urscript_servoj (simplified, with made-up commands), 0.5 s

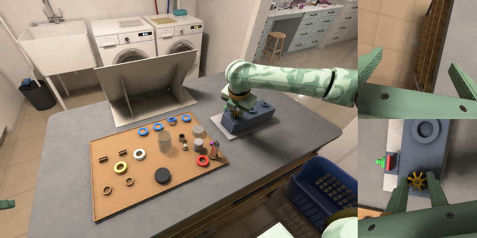R joints 89 68 -89 104 96 -106 142, 497 -446 103, 15 -34 -93, -94 -35 -2, 31. L joints 28 67 -26 122 80 -92 67, 475 363 80, 42 0 -91, 0 -100 0, 110. Torso joints 286. Base. Head -25 44. Camera 161 -35 525, 65 -30 -70, -42 -91 0
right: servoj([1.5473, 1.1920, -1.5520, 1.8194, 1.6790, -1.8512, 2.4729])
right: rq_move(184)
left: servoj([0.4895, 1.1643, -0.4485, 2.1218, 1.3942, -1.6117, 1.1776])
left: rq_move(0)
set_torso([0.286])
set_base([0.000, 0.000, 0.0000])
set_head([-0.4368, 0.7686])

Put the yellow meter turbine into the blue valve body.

right: servoj([1.5321, 1.1878, -1.5541, 1.8124, 1.6603, -1.8312, 2.4679])
right: rq_move(204)
left: servoj([0.4914, 1.1629, -0.4494, 2.1213, 1.3946, -1.6139, 1.1783])
set_base([0.000, 0.000, -0.0001])
